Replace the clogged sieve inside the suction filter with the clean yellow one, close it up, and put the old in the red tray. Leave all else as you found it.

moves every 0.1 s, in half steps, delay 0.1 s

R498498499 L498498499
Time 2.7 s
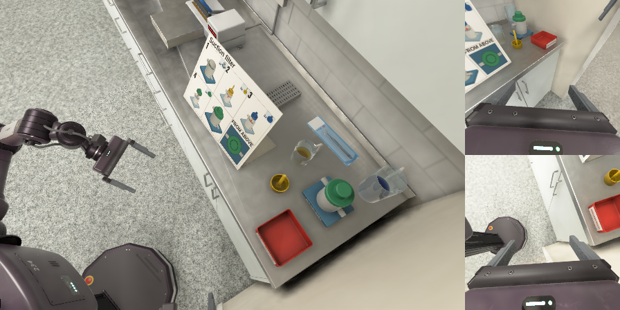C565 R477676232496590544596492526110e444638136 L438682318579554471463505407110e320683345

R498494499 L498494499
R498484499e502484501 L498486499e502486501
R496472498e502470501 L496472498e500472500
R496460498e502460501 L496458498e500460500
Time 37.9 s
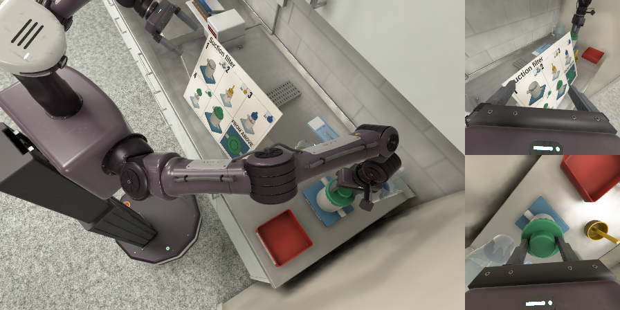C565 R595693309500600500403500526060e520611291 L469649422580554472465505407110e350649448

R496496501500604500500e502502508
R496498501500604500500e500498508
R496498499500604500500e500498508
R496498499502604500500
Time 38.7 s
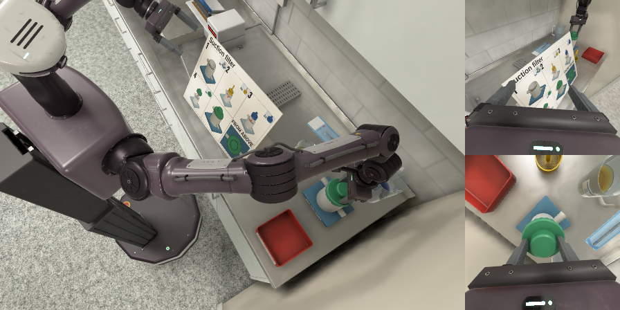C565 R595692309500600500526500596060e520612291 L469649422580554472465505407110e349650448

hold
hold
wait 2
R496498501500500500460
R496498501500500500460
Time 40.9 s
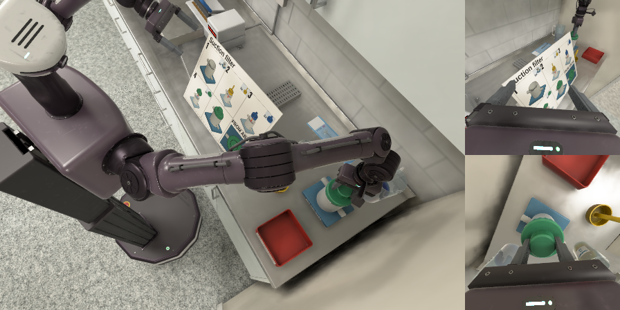C565 R595692309500600500406500533049e517604294 L469649422580554472465504407110e349650448

R496492499500396500500
R496492499500396500500
R496492499500396500500
R496492499500398500500
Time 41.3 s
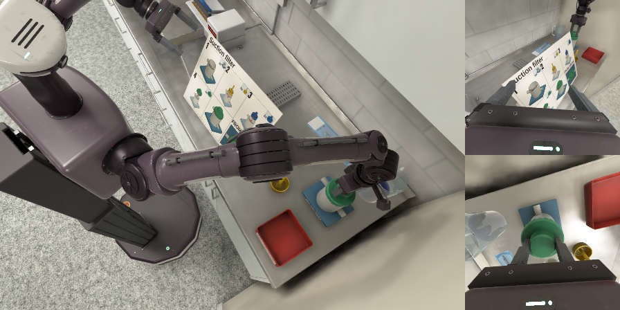C565 R595692309500600500410500456049e515600297 L469649422580554472465505407110e349649448

R496492499500398500500
R496492499500396500500
R498492498500396500500
R498492498500396500500
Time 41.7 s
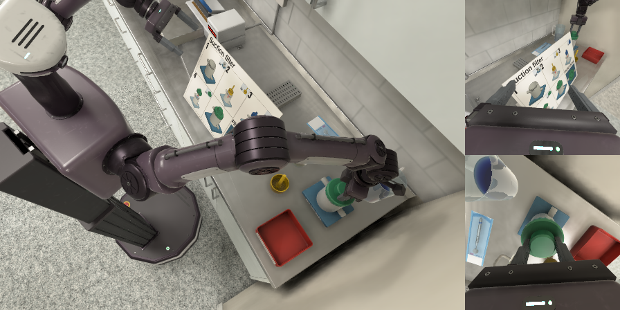C565 R595692309500600500467500405049e513598300 L469649422580554472465504407110e349649448

R498492498500396500500
R496492499500396500500
R496492499500398500500e502504508
R496492499500398500500e504504499
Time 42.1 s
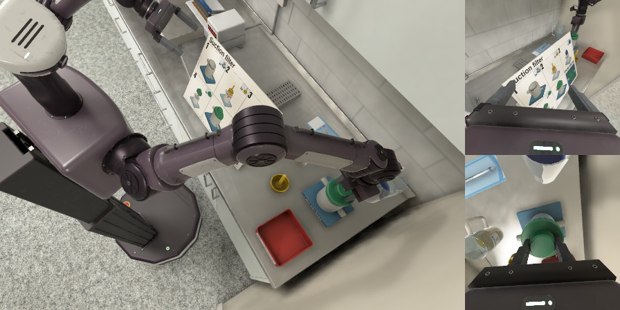C565 R595692309500600500544500410049e512597304 L469649422580554472465504407110e349649448

R496492499500396500500e504504501
R496492499500396500500e505506503
R496492499500396500500e503506503
R496492499500396500500e503506503
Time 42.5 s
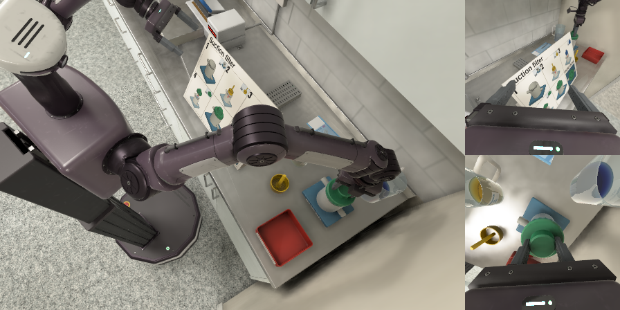C565 R595692309500600500595500468049e512597304 L469649422580554472465505407110e349649448

R496492499500402500500e505506503
R496494499500436500500e505506503
R498498500500476500500
R498500500
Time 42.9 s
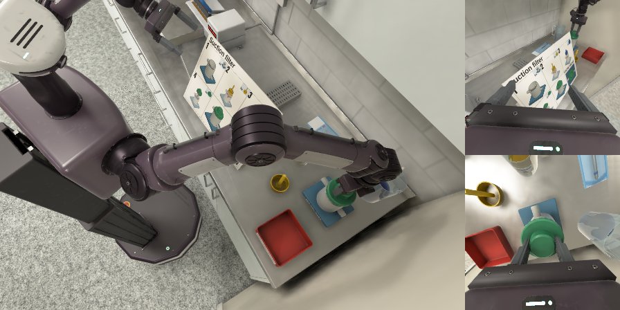C565 R595691308500600500594500533049e512597304 L468648422580554472465505407110e349649448

hold
R496496501
R494478499
R492458500e492488490
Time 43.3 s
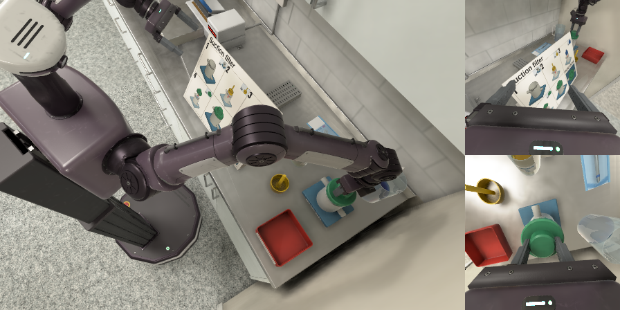C565 R595691309500600500594500535049e512597304 L469649422580554472464504407110e350650448

R472452504500508500500e482476475
R446458508500518500500e470466466
R421472512500524500500e460460460
R403488514500530500500e457464446
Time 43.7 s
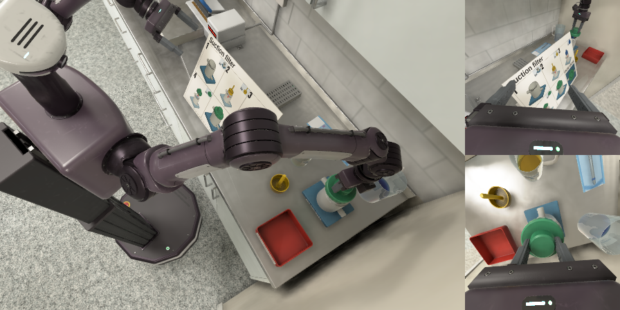C565 R589683310500600501596499528049e507591298 L469649422580554472464504407110e349649448

R396498513498532500500e464478430
R396502513498532502500e472498420
R399506515500532502500e481516414
R399512516500534502500e489532412
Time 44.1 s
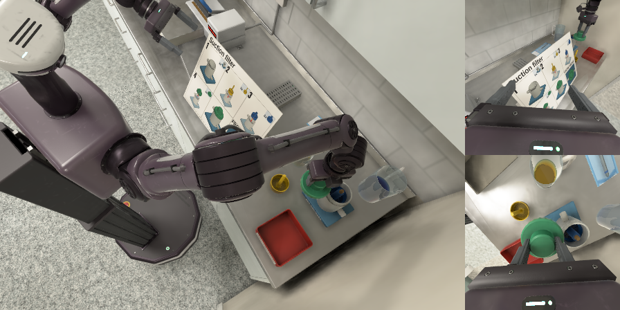C565 R568682313501600500600499506049e498586282 L468649422580554472464505407110e350649448

R401518516500534502500e492532426
R401526514500534500500e490526445
R403534516500534500500e490524457
R405540515500532502500e496528466
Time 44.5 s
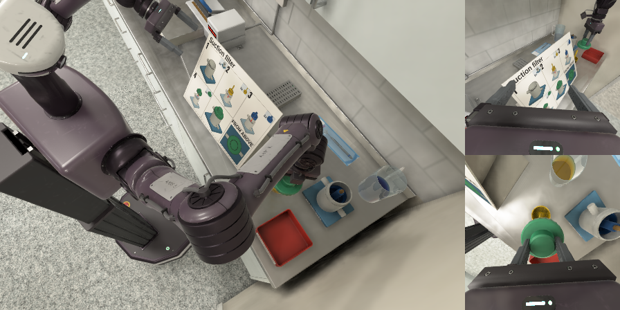C565 R547686316501600500598499481049e495592264 L469648422580554472464504407110e350649448

R407542515500532502500
R409544514500532500500
R413546513500532500500
R415550513500530502500
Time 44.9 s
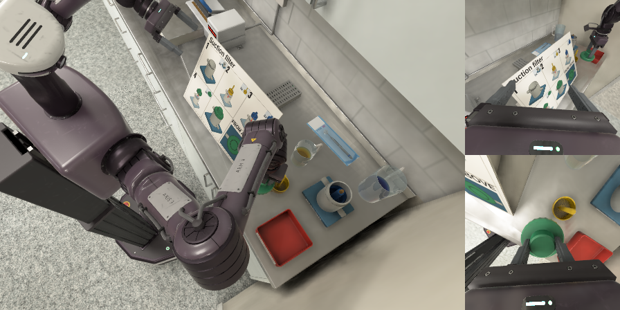C565 R527695319501600500590500457049e494598257 L468649422580554472465504407110e350650448

R437562510500522502500
R462574504500514500500
R482570502
R494554499
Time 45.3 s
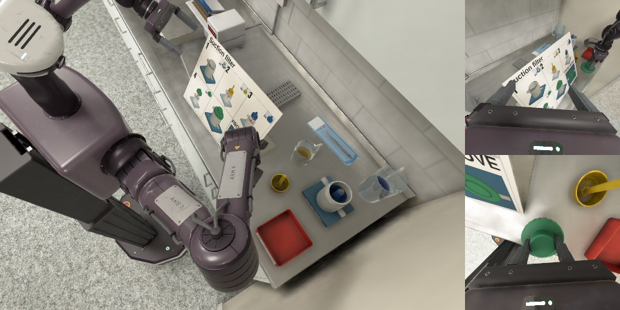C565 R513709321500600500582500442049e500605257 L468649422580554472465505407110e350650448

R498538498
R498526498
R498512498
R498502498
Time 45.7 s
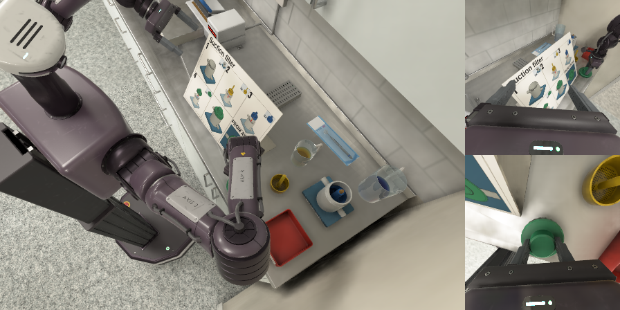C565 R513719321500600500581500442049e505611258 L469649422580554472465505407110e350650448

hold
hold
R498500498500500500513
hold
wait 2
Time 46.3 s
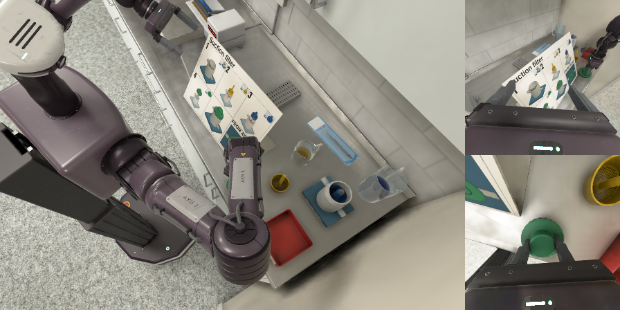C565 R513719321500600500581500442049e506611258 L468649422580554472465504407110e350650448

hold
hold
R498490498
R498470498
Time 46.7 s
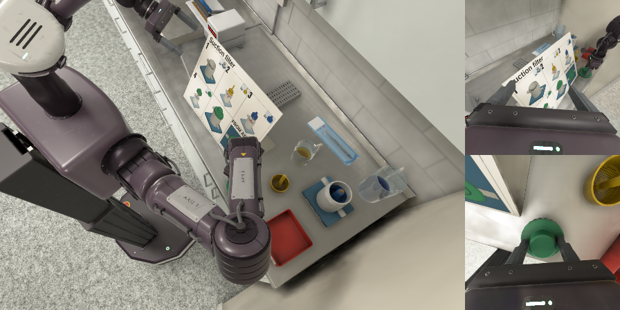C565 R513720321500600500581500442062e506611259 L468649422580554472465504407110e350650448

R502446498502502498500
R509426496502504498500
R531426493502508498500
R563446488505514493500
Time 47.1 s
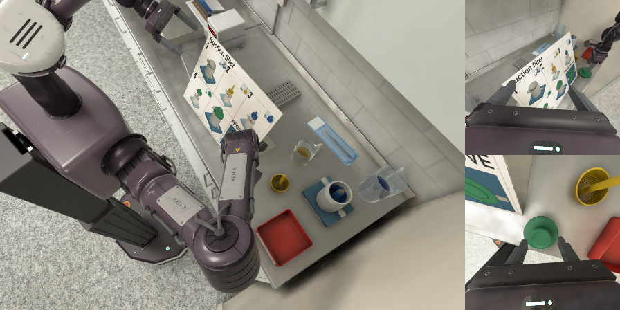C565 R515707321501600501580500440062e499605256 L468649422580554472464505407110e350650448

R589466484506520490500
R599476484508522490500
R599478484508522490500e501496504
R597478484508522488500
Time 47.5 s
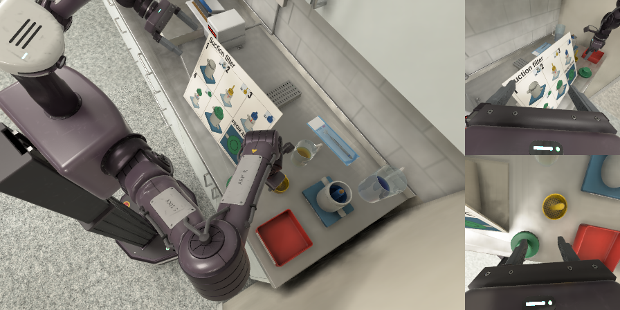C565 R534700318508600506570498429062e495602254 L469649422580554472465504407110e350650448

R595478483508522488500
R597478482508522488500
R597478484508522488500
R597478484508522488500
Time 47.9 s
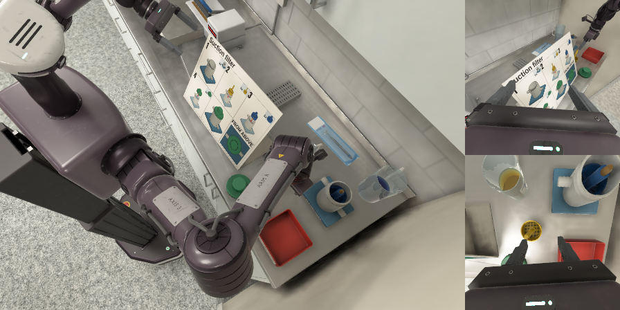C565 R556695315517598509557498418062e496603255 L468649422580554472465505407110e350650448

R597478484508522488500
R597476484508522488500
R593476483506522488500
R589478484506522488500
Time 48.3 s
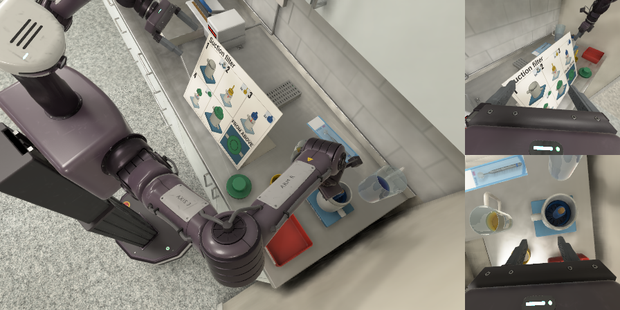C565 R578691312527596511542499409062e502605258 L469649422580554472465505407110e350650448

R579480486506518490500
R561484488504514491500
R538488494503510493500
R514492497
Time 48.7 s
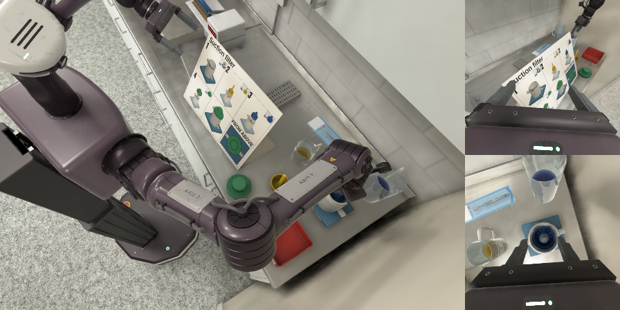C565 R595688309534594510530500405062e507607263 L469649422580554472465505407110e350650448

hold
hold
hold
R498498498500500500474
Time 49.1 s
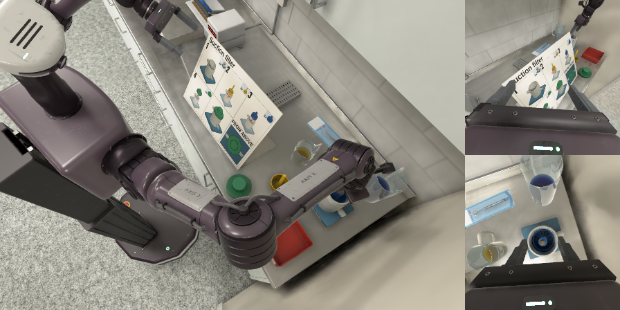C565 R596687309534593510529500404062e507607264 L468649422580554472465505407110e350650448

hold
R496498501
hold
hold
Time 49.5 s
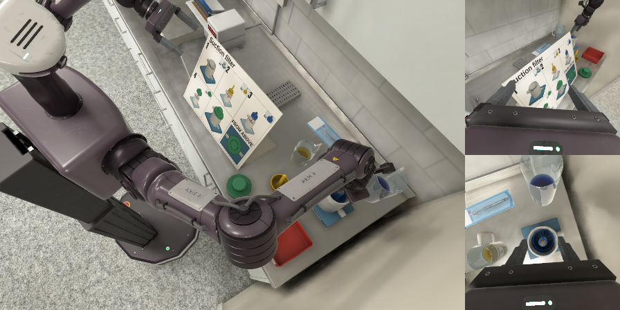C565 R596687309534593510529500404058e508607264 L469649422580554472465504407110e350650448

hold
hold
hold
R498504498
R498522500
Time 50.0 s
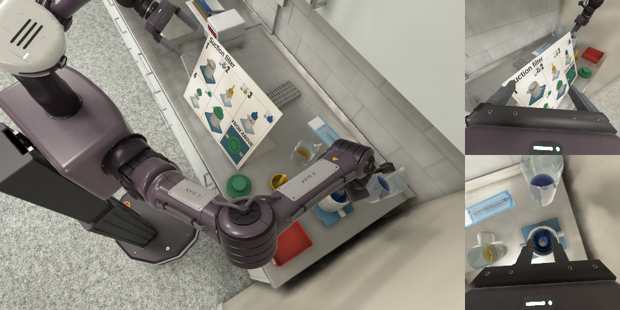C565 R596687309534593510529500404036e508607264 L469649422580554472465505407110e350650448

R496538501
R496548501
R498548498
R496542499
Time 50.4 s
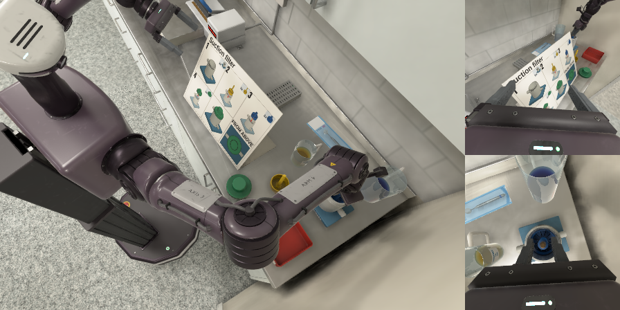C565 R596696309534593510529500404036e509610264 L469649422580554472465505407110e350650448

R496526499
R496510499
hold
hold
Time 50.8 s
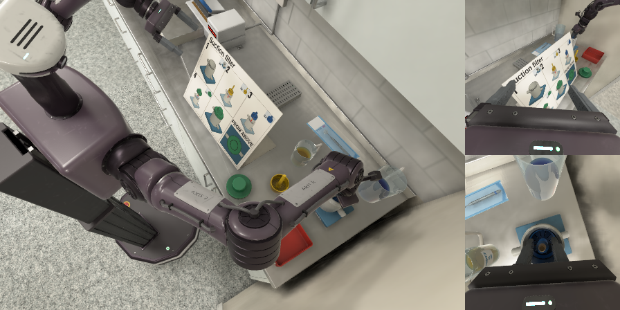C565 R596702309534593510529500404036e511613264 L468649422580554472465505407110e350650448

hold
hold
R496498499500500498464
hold
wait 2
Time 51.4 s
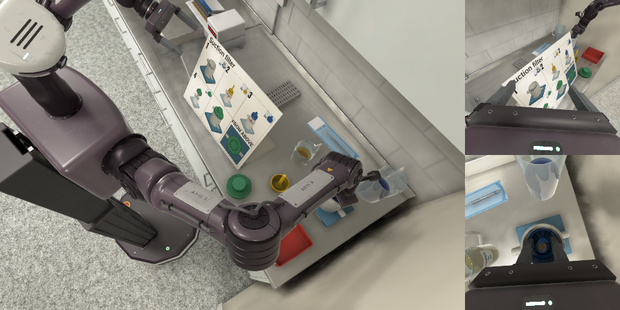C565 R596702309535593510529500404036e511613264 L469649422580554472465504407110e350650448

hold
hold
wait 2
R496486499
R496464499
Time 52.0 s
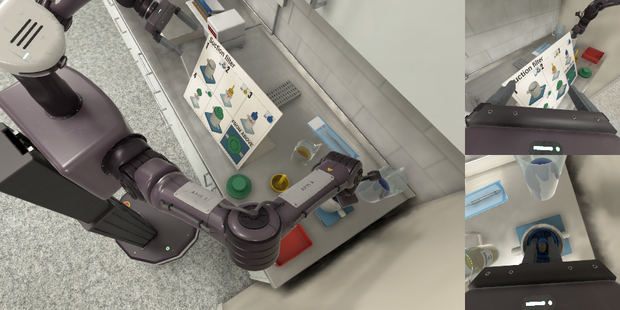C565 R596702309535593510529500404021e511613264 L469649422580554472465505407110e350650448

R496438501
R496416499
R489404498
R473404498500498500500
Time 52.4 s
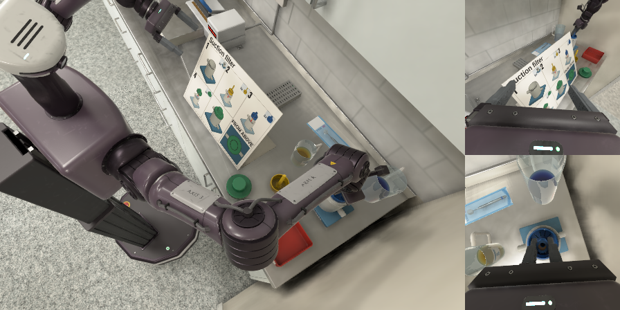C565 R596690309535593510529500404021e508608264 L469649422580554472465505407110e350650448

R450426495500496502500
R420464491500494502500
R402500491500490500500
R398526492500490500500
